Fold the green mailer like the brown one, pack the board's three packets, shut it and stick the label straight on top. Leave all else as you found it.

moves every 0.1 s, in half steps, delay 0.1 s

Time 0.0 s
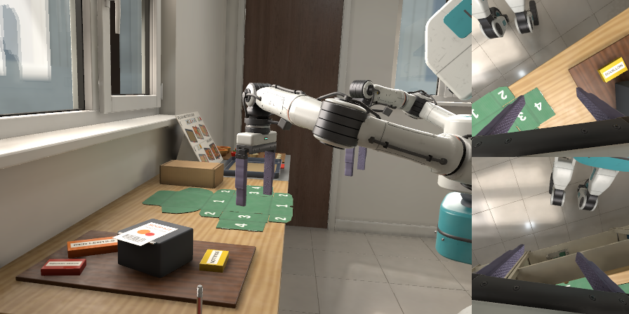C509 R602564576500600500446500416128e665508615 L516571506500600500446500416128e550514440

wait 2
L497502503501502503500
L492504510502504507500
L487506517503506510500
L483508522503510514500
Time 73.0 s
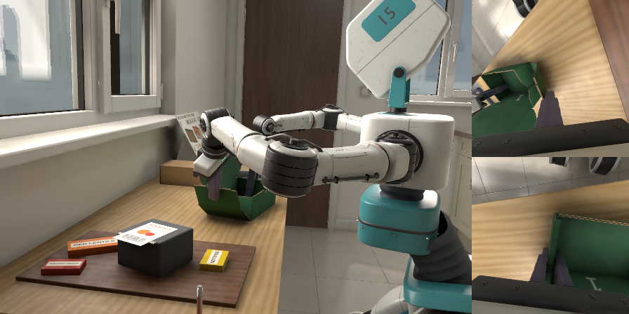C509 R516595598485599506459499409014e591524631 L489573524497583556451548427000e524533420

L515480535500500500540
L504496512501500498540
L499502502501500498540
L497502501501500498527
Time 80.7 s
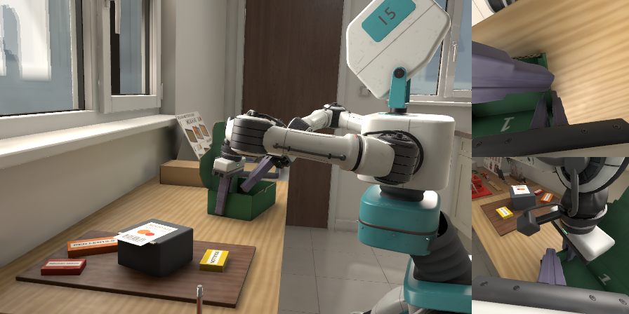C509 R509573541436564457447504585000e593522632 L492594549484599507459500409009e510525470

hold
R497508503
R497512501
R497522501
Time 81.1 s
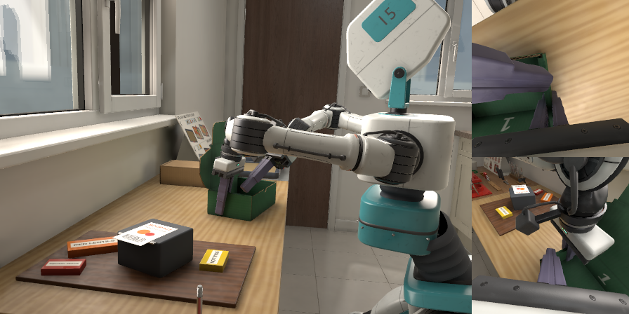C509 R509573541436564457447503585000e593522632 L492594549484599507459500409009e510525470

R497530503
R498536506
R500548506
R500552504
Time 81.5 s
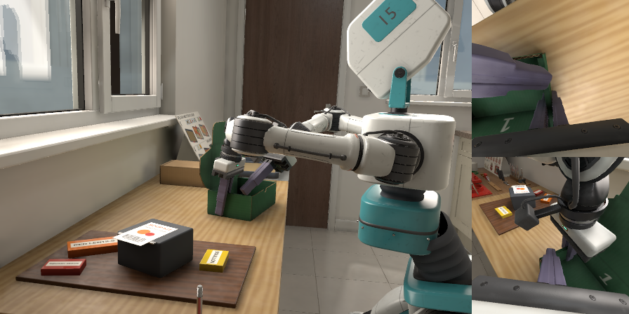C509 R509575541434562457447503584000e594525633 L492595549484599507459500409009e510525470

hold
hold
R500552504504502489500 L501526498499500497510
L499524497499500497506
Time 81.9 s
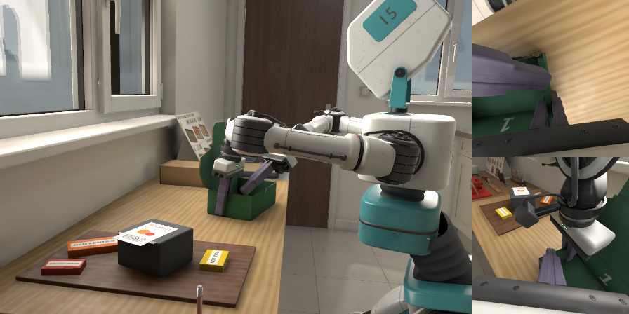C509 R509575541433560456446503584000e594527634 L492595549484599507459500409009e510525470

hold
R500548504
R502528505e491486490
R505506510506502489530e500472496
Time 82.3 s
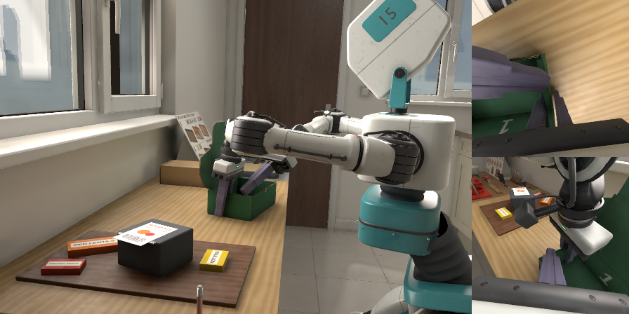C509 R509575542433560456447503585000e594527634 L493595549485599507459501409016e510526470

R523488541503498493500e537472522 L497518497
R541474579501494498500e583478552
R539462596496488505500 L497518497497498501500
R531466595493482508500
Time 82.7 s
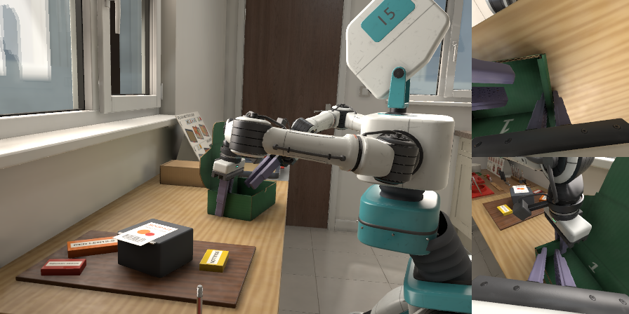C509 R515571553436562454445504583028e603523639 L493595549486599508459501409015e510526470

R520464595490480509500 L497518497502500507500
R516462594490480511500 L497516497505500515500
R515456593490478511500 L497516497506500519500
R512450594489476513500 L499516497506498519500
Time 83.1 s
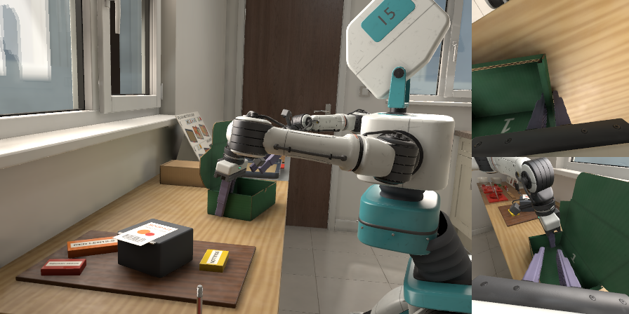C509 R520563573439553441433505574030e625528649 L493595549479597511459501409015e510525468

R508444593489476513500 L499516497508498520500
R505440591489476513500 L497516497508500520500
R499436589489476513500 L497516497506500519500
R490434586489476513500 L499516497506500519500
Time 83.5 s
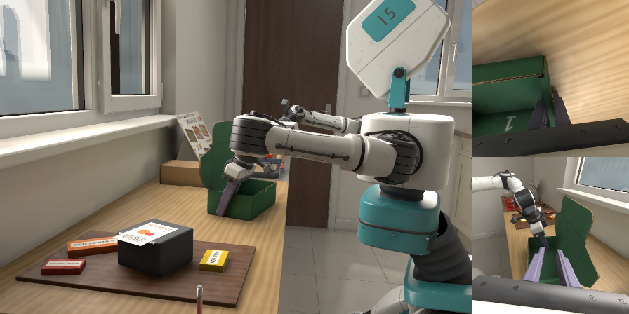C509 R522550594446542427421504561030e632536650 L493595549464592517459501409015e510525464

R470436568489478513500 L499516497504500512500
R451440546489478513500
R437448519491480512500
R433466490493484508500
